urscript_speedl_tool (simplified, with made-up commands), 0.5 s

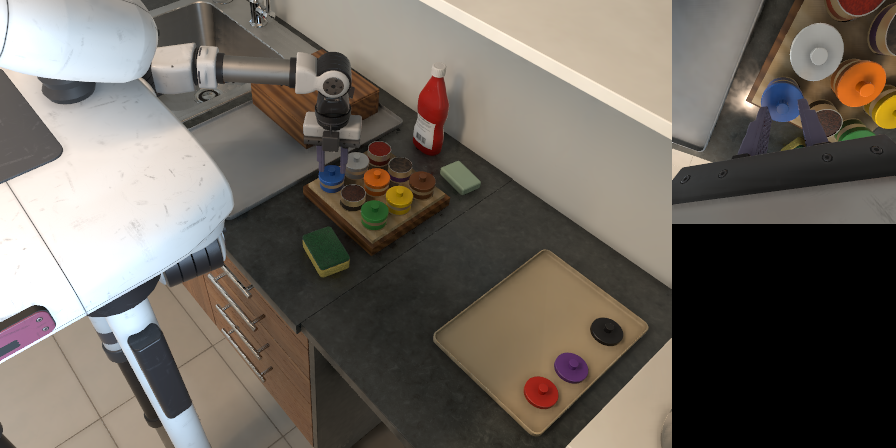R 0 858 929, 0 100 0, 99 0 -11, 34. Base. Camera 951, 1 75 67, 100 -1 0

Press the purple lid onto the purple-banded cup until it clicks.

speedl(in_tool([-0.083, 0.102, -0.066, 0.00, 0.00, 0.00]), a=5)
rq_move(176)
set_base([0.000, 0.000, 0.000])
